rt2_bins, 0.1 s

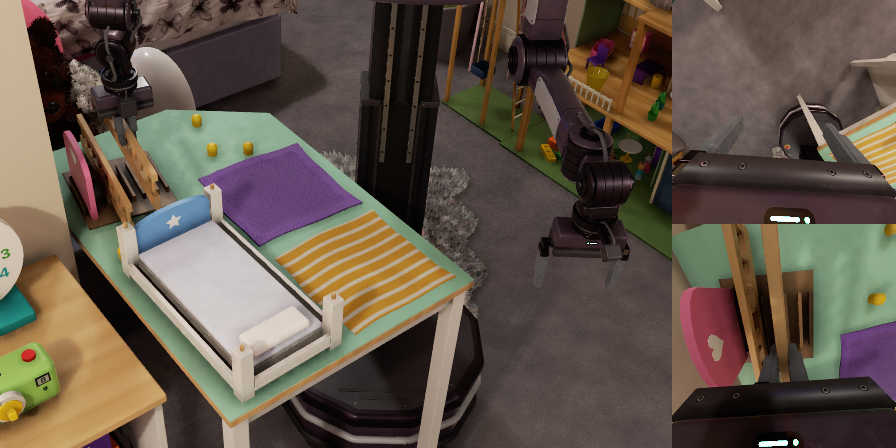R 38 -556 872, 0 -1 -100, -47 88 -1, 12. L 450 264 909, 0 -1 -100, 0 -100 1, 110. Base. Camera 1531 -169 1964, -75 2 -66, 0 100 4

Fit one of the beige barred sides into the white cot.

0 135 136 142 128 128 129 254 128 128 128 128 128 128 0 128 128 128
